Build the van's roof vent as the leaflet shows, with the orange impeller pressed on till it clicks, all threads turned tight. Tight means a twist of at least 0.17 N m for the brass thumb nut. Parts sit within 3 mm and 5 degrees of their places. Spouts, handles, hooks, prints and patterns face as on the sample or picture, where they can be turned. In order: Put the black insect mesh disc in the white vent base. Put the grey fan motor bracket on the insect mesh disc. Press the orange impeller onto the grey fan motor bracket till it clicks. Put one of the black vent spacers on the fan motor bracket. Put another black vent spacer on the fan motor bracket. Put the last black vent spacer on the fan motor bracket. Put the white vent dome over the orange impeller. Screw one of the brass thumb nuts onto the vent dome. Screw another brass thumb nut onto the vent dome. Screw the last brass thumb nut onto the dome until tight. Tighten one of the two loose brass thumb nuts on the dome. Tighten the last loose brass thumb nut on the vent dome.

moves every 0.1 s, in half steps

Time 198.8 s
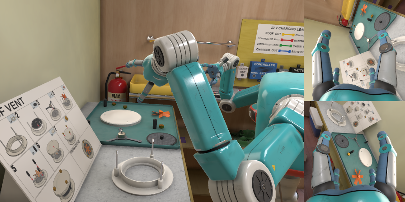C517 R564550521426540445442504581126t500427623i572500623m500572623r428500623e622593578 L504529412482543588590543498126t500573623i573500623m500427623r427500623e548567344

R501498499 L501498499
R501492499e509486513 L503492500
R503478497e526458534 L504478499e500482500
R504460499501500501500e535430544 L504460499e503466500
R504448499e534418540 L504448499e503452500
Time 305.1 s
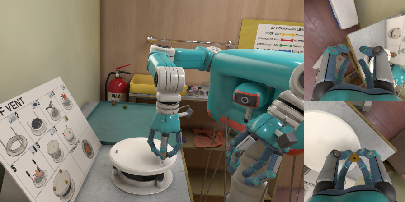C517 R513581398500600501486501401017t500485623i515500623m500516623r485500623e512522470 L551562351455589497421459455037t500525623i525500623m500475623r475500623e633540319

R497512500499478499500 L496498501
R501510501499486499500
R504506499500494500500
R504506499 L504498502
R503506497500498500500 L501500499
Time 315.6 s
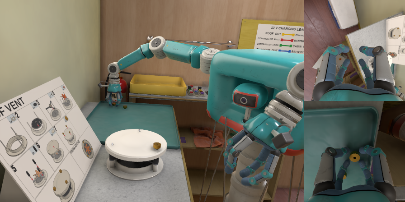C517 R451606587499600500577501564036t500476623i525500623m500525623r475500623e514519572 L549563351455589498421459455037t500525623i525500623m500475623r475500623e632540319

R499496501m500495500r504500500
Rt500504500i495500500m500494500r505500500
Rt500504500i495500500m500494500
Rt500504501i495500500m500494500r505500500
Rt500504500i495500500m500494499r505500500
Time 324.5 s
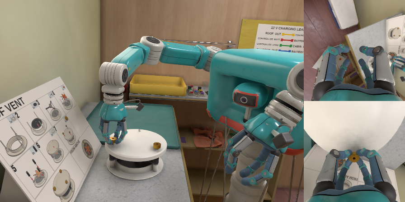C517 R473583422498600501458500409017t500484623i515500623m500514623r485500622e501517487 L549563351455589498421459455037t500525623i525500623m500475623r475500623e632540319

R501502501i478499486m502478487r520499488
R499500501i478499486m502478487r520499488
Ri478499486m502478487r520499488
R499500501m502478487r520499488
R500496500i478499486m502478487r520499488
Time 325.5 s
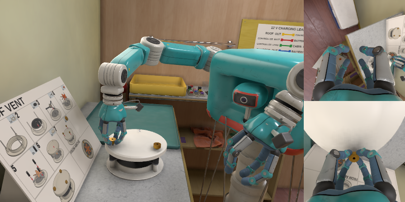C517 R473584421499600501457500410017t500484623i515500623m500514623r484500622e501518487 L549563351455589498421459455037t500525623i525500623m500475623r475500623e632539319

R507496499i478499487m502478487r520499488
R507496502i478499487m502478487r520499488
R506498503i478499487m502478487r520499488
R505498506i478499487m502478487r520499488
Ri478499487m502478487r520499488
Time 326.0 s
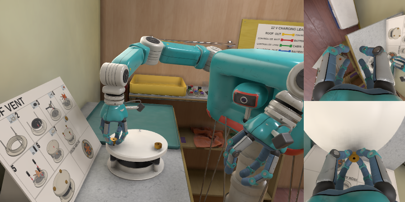C517 R474584422499600501457500409017t500484623i515500623m500515623r484500622e501517487 L549563351455589498421459455037t500525623i525500623m500475623r475500623e632539319

R501496507i478499487m502478487r520499488
Ri478499487m502478487r520499488
R498498504i478499487m502478487r520499488
R497498503i478499487m502478487r520499488
R497496503i478499487m502478487r520499488
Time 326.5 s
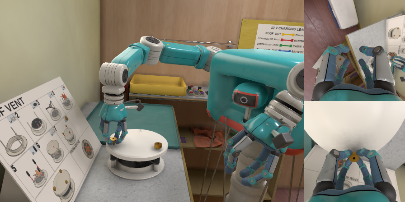C517 R474584422499600501458500409017t500484623i515500623m500515623r485500622e501517488 L549563351455589498421459455037t500525623i525500623m500475623r475500623e632539319

R497496500i478499486m502478487r520499488
Ri478499486m502478487r520499488
R499498499i478499487m502478487r520499489
R500498497i478499487m502478487r520499488
Ri478499487m502478487r520499488
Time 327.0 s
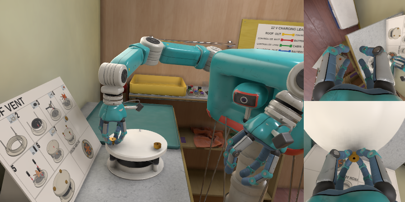C517 R473584422499600501458500409017t500484623i515500623m500515623r485500622e501518487 L549563351455589498421459455037t500525623i525500623m500475623r475500623e632539319

R503498500i478499487m502478487r520499488
R506498500i478499487m502478487r520499488
Ri478499487m502478487r520499489
Ri478499487m502478487r520499488
Ri478499487m502478487r520499488
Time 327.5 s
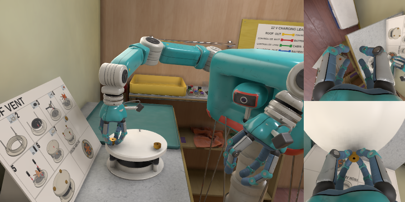C517 R473584422499600501457500410017t500484623i515500623m500515623r484500622e501517487 L549563351455589498421459455037t500525623i525500623m500475623r475500623e632539319

Ri478499487m502478487r521499488
R503498500500502500500i478499487m502478487r521499488
R503498500500516500500i478499487m502478487r520499488
R503500500499534501500i478499487m502478487r520499488
R503500500499564501500i478499487m502478487r521499488
R501498501497590500500i478499487m502478487r521499488
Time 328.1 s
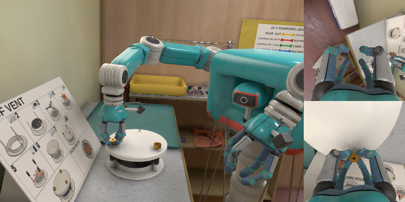C517 R473584422498600500435499424017t500484623i515500623m500515623r484500622e501517487 L549563351455589498421459455037t500525623i525500623m500475623r475500623e632539319

R501498501499604499500i478499487m502478487r520499488
R501498501500606500500i478499487m502478487r520499488
R501498501500606500500i478499487m502478487r520499488
R501498501499606501500i478499487m502478487r520499488e503486497
R501498501499606501500i478499487m502478487r520499488
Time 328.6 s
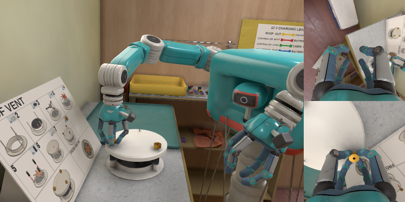C517 R473584422499600500400499510017t500484623i515500623m500515623r484500622e501515487 L549563351455589498421459455037t500525623i525500623m500475623r475500623e632540319

R501498501499606501500i478499487m502478487r520499488
R501498501499608501500i478499487m502478487r520499488
R501500501499606501500i478499487m502478487r520499488
R501500501497606500500i478499487m502478487r520499488
R501500501499606499500i478499487m502478487r520499489e507484493
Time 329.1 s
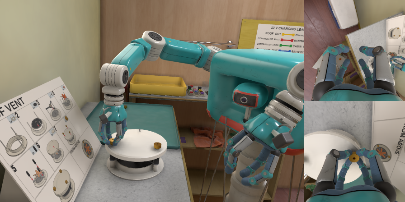C517 R473584422498600499452500588017t500484623i515500623m500515623r485500622e502512487 L549563351455589498421459455037t500525623i525500623m500475623r475500623e632540319

R501500501500608500500i478499487m502478487r520499489
R503500503500608500500i478499487m502478487r520499489
R501500504499606501500i478499487m502478487r520499489
R501500504499606501500i478499487m502478487r520499489
R503500503500606500500i478499487m502478487r520499488
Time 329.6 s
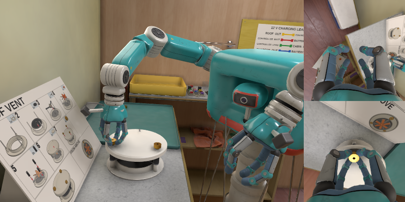C517 R473584422497600499537502593017t500484623i515500623m500514623r484500622e504508485 L549563351455589498421459455037t500525623i525500623m500475623r475500623e632540319

R503500503500606500500i478499487m502478487r520499488
R503500503500608500500i478499487m502478487r520499488
R503500503500608500500i478499487m502478487r520499488
R504500504500606500500i478499487m502478487r520499488
R504500504500606500500i478499487m502478487r520499488
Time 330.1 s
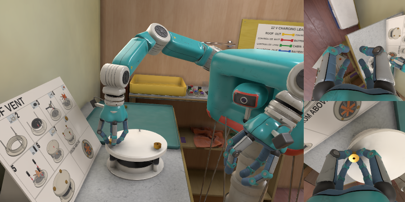C517 R473584422497600500599503511017t500484623i515500623m500514623r484500622e506505483 L549563351455589498421459455037t500525623i525500623m500475623r475500623e632540319

R504502504500606500500i478499487m502478487r520499488
R504502504500608500500i478499487m502478487r521499488e513488482
R504502504500606500500i479499487m502478487r521499488
R504502504501606499500i479499487m502478487r521499488
R503502503501606499500i479499487m502478487r521499488e502506493
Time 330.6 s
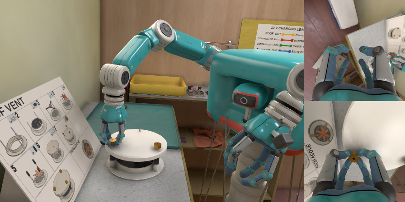C517 R473584422497600500572502430017t500484623i515500622m500515623r484500622e509503479 L549563351455589498421459455037t500525623i525500623m500475623r475500623e632540319

R504502504500606500500i479499488m502478487r521499488
R504502504500606500500i479499487m502478487r521499488
R504502504500598500500i479499487m502478487r521499488
R503502503500564500500i479499487m502478487r521499488
Ri479499487m502478487r521499488
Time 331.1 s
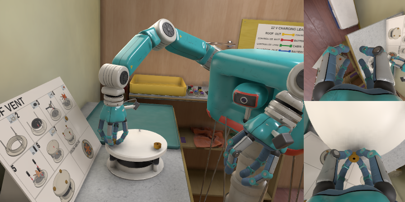C517 R473584422498600500485500401017t500484623i515500622m500515623r484500622e510501477 L549563351455589498421459455037t500525623i525500623m500475623r475500623e632540319

R506502503501504499500i479499487m502478487r521499488
Ri479499487m502478487r521499488
Rt500512494i484499491m502483491r516499492
Rt500504499i494500498m501494498r506500498
Rt500499500i501500500m500501500r499500500
Rt500498500i502500500m500502500r498500500
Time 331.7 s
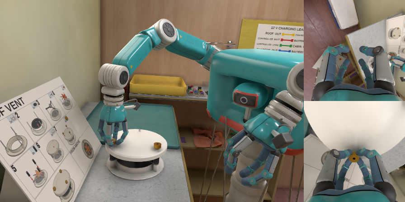C517 R473584422498600500483500402020t500483623i516500623m500516624r482500623e510502477 L549563351455589498421459455037t500525623i525500623m500475623r475500623e632540319

Rt500497500i503500500m500503500r497500500
Rt500496500i504500500m500503500r497500500
Rt500494500i507500500m500509499r493500500
R501498501t500495500i506500500r492500500
Ri506500501m500505500r495500500
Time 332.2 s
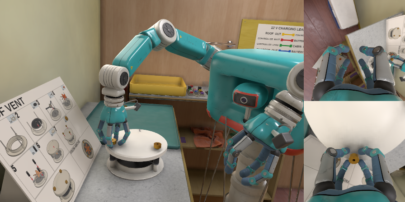C517 R474585422498600501483500401035t500476623i521500622m500524623r475500623e510502477 L549563351455589498421459455037t500525623i525500623m500475623r475500623e632540319

Ri506500501r499500500
R501496501t500499500i506500501
R500490500i506500501
R500480500
R498464507i502500501
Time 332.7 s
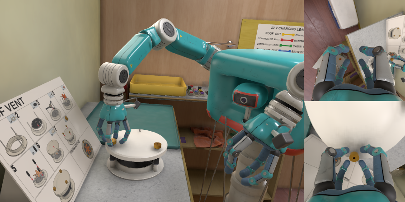C517 R473583422499600501483501401037t500475623i527500623m500525623r475500623e510501477 L549563351455589498421459455037t500525623i525500623m500475623r475500623e632540319

R498450518499498501500i499500500
R500450544497492506500i498500500
R500462571495486510500
R499478591492472521500
R499490596487460531500i499500500
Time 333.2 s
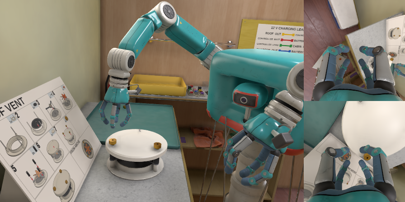C517 R472574438487599495499495400037t500475623i526500623m500525623r475500623e510485491 L549563351455589498421459455037t500525623i525500623m500475623r475500623e632540319

R504498586489458532500
R506502571492462529500
R505502564495462527500e517464547
R503502568500460527500e499484572
R501504578506456527500e485502593
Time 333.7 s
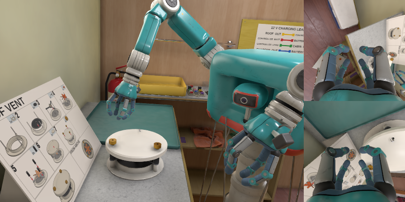C517 R473574458466592482537495407037t500475623i525500623m500525623r475500623e514473509 L549563351455589498421459455037t500525623i525500623m500475623r475500623e632540319

R499506588512452527500e483512605
R499506599522446526500e487522616
R497508612533440524500e492532624
R497512617540436520500e502540626
R497514620543436517500e514548624
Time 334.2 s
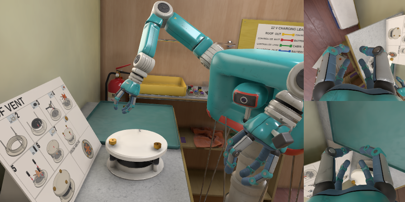C517 R472578486457589485577527442037t500475623i525500623m500525623r475500623e512480540 L549563351455589498421459455037t500525623i525500623m500475623r475500623e632540319

R498516619543438514500e524552620
R497516617546438512500e532556614
R497520617548438510500e541560606
R498522616548438508500e550564598
R498524616549438503500e556564590
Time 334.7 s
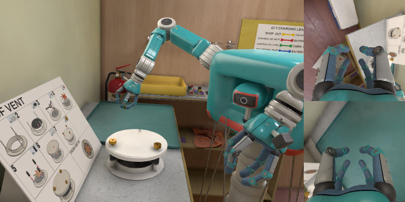C517 R472584518454589498589546508037t500475623i525500623m500525623r475500623e522495571 L549563351455589498421459455037t500525623i525500623m500475623r475500623e632540319

R498526616548442502500e555558572
R498530613545450502500e553546557
R497530603540460502500
R498528589527476500500
R499522566514488501500
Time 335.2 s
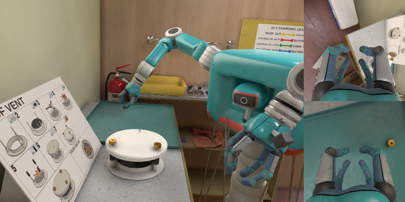C517 R471593545453588511578535551037t500475623i525500623m500525623r475500623e535506585 L549563351455589498421459455037t500525623i525500623m500475623r475500623e632540319

R500512535506496500500
R501502510
hold
hold
B501500498
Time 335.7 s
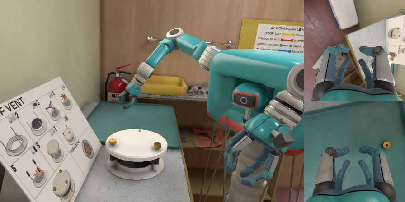C517 R471594548453587512578535553037t500475623i525500623m500525623r475500623e537507586 L549563351455589498421459455037t500525623i525500623m500475623r475500623e632540319

B503500486
B506500468
R501498504 L499498501 B509499453
B510498447
B510497452
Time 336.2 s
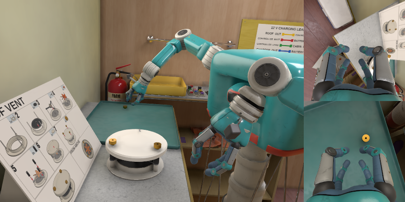C517 R482594565455587518584535541037t500475623i525500623m500525623r475500623e550507593 L531563359455589504415459467037t500525623i525500623m500475623r475500623e612540315

B507496468
B503495490
R500496497 L504496499
hold
hold
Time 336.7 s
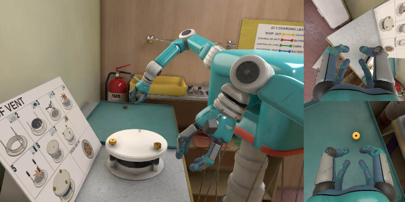C517 R484594568456587520586535538037t500475623i525500623m500525623r475500623e555507595 L526562361455589505414459470037t500525623i525500623m500475623r475500623e602540314

L500500500
hold
hold
hold
R499498501 B500500500
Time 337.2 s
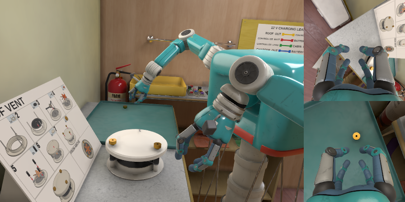C517 R484594568456587520586535538037t500475623i525500623m500525623r475500623e555507595 L526563361455589506414459470037t500525623i525500623m500475623r475500623e602540314

R494500505497500494500
R484504509495500486500
R472508517490500474500
R461514525484500463500e440490474
R452522528480500458500e425500466
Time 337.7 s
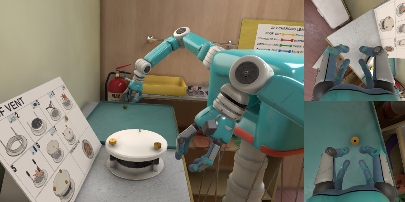C517 R477597573476596512592519536037t500475623i525500623m500525623r475500623e547505591 L526563361455589506414459470037t500525623i525500623m500475623r475500623e602540314

R455528525480500458500e418516461
R464530517483498467500e428524463
R475532512485498475500
R487528507492500486500
R497522503
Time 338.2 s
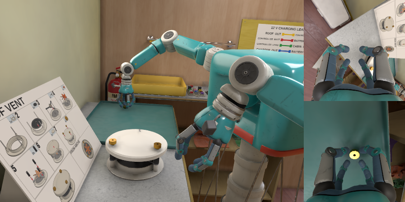C517 R470605577499600500594501535037t500475623i525500623m500525623r475500623e530510583 L526563361455589505414459470037t500525623i525500623m500475623r475500623e602540314

R500510500
R501500501
hold
hold
R499496501t500504500i496500500m500495500r503500500
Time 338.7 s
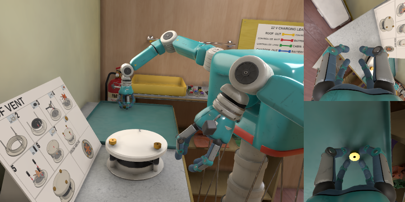C517 R470606577499600500594501535037t500475623i525500623m500525623r475500623e529511582 L526563361455589506414459470037t500525623i525500623m500475623r475500623e602540314

R494496503t500505500i495500500r504500500
Rt500505500i495500500m500494500r504500500
Rt500505500i495500500m500494500r504500500
Rt500505500i495500500m500494500r504500500
Rt500505500i495500500m500494500r504500500
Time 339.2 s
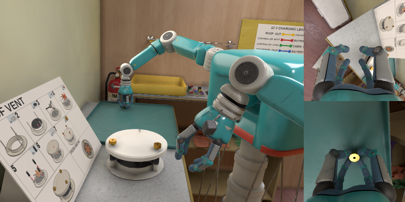C517 R469606577499600500594501535021t500482623i518500623m500518624r481500623e529511582 L526563361455589506414459470037t500525623i525500623m500475623r475500623e602540314

Rt500501500i495500500m500498499r504500500
R501490499t500499500i499500500m500499499r504500500
R502482493r502500500
R505464473500494500500t500508496i490500495m500489495r508500496
R510448455500484500500t500514493i481500490m500480490r516500491
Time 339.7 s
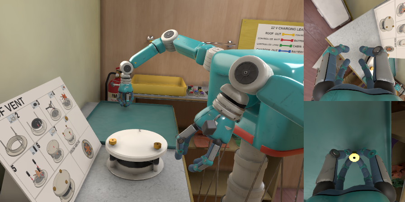C517 R470601573499600500593501538019t500483623i516500623m500516623r484500623e530510582 L526563361456589505414459470037t500525623i525500623m500475623r475500623e602540314

R515442434500460500500t500518491i475500486m500475486r522500487
R517444421500436500500t500516492
R519450414500418500500t500511495i484500491m500483491r514500493
R520456413500406500500
R520462410500400500500e489484485
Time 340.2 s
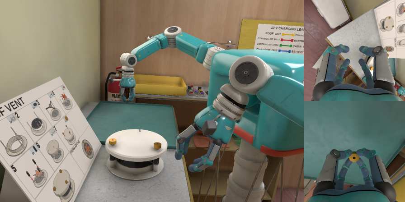C517 R474588551499600500547501588018t500484623i516500623m500515623r484500622e533505583 L526563361455589505414459470037t500525623i525500623m500475623r475500623e602540314

R520468410500400500500t500512494i482500490m500482490r515500492e481484479
R521472407500400500500t500514493i480500489m500480489r517500491e477486475
R521474407500400500500t500515492i478500487m500477487r519500489
R521476407499400499500t500511494i484500491m500483491r514500493
R521478407499400499500
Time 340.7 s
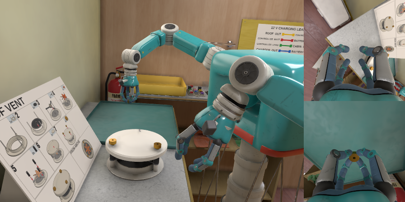C517 R478582529499600500466500594017t500484623i516500623m500515623r484500622e526501576 L526563361455589506414459470037t500525623i525500623m500475623r475500623e602540314

R521482407500398500500
R521484407500400500500e461490452
R521486405500400500500e460490445
R521486405500400500500e460492439
R522488406499400499500e461498438
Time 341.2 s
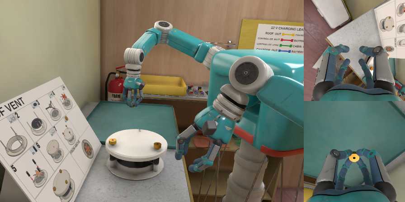C517 R484578500499600500402499520018t500484623i516500623m500515623r484500622e516499562 L526563361456589505414459470037t500525623i525500623m500475623r475500623e602540314

R521490405499400499500e463502436
R522494406500400500500e463508431
R522494406500398500500e467506427
R521496405499398501500e470508424
R521498405499402501500e473512421
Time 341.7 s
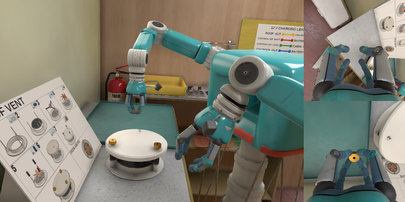C517 R489577475499600500426499433018t500484623i516500623m500515623r484500622e507501543 L526563361455589505414459470037t500525623i525500623m500475623r475500623e602540314

R522500403500414500500e476516416
R524504402500430500500e482514410
R522506412499454499500
R517504427499476499500
R510502461499490501500
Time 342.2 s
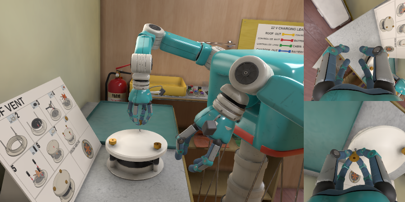C517 R494579452500600500464500407018t500484623i516500623m500515623r484500622e502504521 L526563361455589505414459470037t500525623i525500623m500475623r475500623e602540314

R505500487
hold
hold
hold
hold
R501500501501494499500i484500492m499482491 L494498508501506499500t500508500i509500500m500491500r491500500
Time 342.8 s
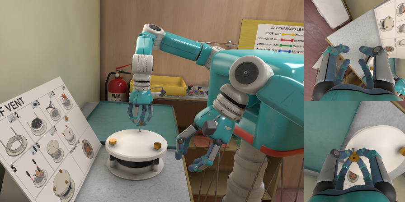C517 R494579451499600500465500406018t500484623i516500623m500515623r484500622e502505520 L526563361456589506414459470038t500526623i525500623m500475623r475500623e602540314

R501502501501488499500 L482498516506514497500t500509500i510500500m500490500r490500500
R503508503500480500500 L468502527513528493500m500492500
R504512504500474500500 L458506534519538491500i504500500
R503514503501478499500 L452512536524546494500
R501512501501486499500 L452518536527552497500
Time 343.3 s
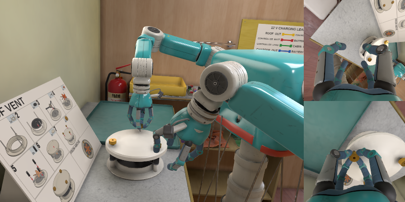C517 R494582452500600501482501402018t500484623i516500623m500515623r484500622e502507520 L517564369466589529406467490055t500534623i534500623m500466623r465500623e592545318

R501510501m499482490r513500494 L453524535530552500500
R501508501 L453528538532550506500
L455530539534548510500
R503498500t500512494i483500491m499480489r515500493 L458532537535546511500
Rt500514493i481500489m499479487r517500491 L459534538536544516500
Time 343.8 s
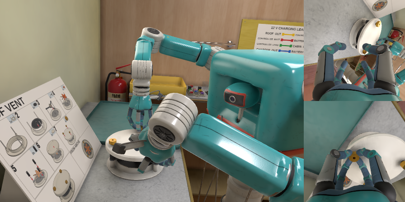C517 R494584452500600501484501401018t500484623i516500623m500515623r484500622e501509520 L505572379485573567411461522055t500534623i534500623m500466623r465500623e580557328

Rt500512495i484500492m499482490r513500493 L460536539539542519500
Rm499482490 L463540545537536520500
Rm499482490 L466542548533528518500
Rt500513493i482500490m499480488r516500492 L474542549524518514500
Rt500512494i484500492m499482490r513500494 L481536545514510509500
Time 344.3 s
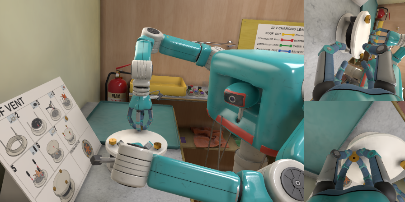C517 R494584452501600501484501401017t500484623i516500623m500515623r484500622e501508520 L495584393499545589428438531055t500534623i534500623m500466623r465500623e568566344

Ri483500491m499481489r514500493 L490520528
Rm499481489 L498506510
Rt500514493i481500490m499478488r517500492 L503498500499500501500
Rt500513493i483500491m499481489r515500493
R503498500499502501500t500515492i480500489m499478487r518500491
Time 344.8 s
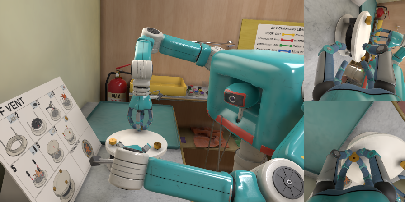C517 R494584452500600501484501401017t500484623i515500623m500515623r484500623e501508520 L494586395499544590429437531055t500534623i534500623m500466623r465500623e566567347

R503500500500514500500t500516491i478500488m499475485r520500489 L503500506
R503502500500534500500m498475485 L505504514
R503502500500564500500m498475485 L506510527
R503502500500592500500m498476485e503488494 L507514534
R501502501500604500500m498476485 L506516533
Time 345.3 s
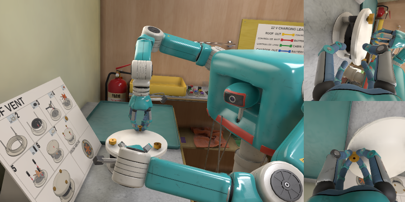C517 R494584452501600500436501423017t500484623i515500623m500515623r484500622e502507519 L495589401500545590429437531055t500534623i534500623m500466623r465500623e567570348

R501502501500606500500m498476485 L505516526
R501502501499608499500m498476485 L502516517
R501502501500608497500m498475485e504484496 L502516509
R501502501501608499500m498475485 L503514503
R501502501501608499500m498475485 L501514501
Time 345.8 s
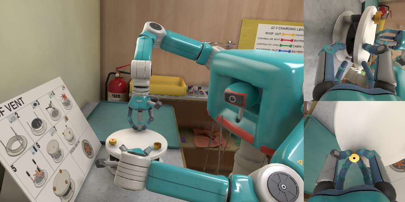C517 R494584452501600499401501510017t500484623i515500623m500515623r484500622e503503518 L495593404499544590429437530056t500535623i534500623m500466623r464500623e568572350

R501502501500608500500m498475485 L501516501
R501504501500608500500m498475484 L503518500r503500500
R501504501501606499500i478501487m498475485r519501489e508480488
R501504501501608499500i478501487m498475484r519501489 Lr506500500
R503504503501608499500i478501487m498475484r519501489 Lt500496500i494500499m500506499r507500499
